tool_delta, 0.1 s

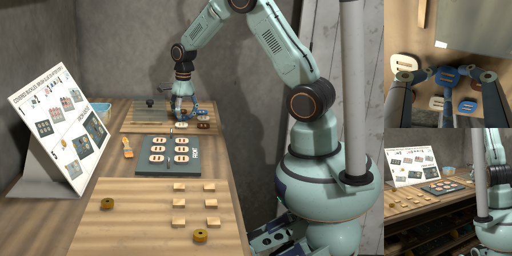R -25 513 1476, -1 100 0, 25 0 97, 47, tips 0 -32 146, 27 15 146, -27 16 146. Base. Camera 539, 1 36 93, 100 -3 0

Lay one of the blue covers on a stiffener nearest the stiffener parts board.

R500500497500500500485t500509498i489493496m511493496
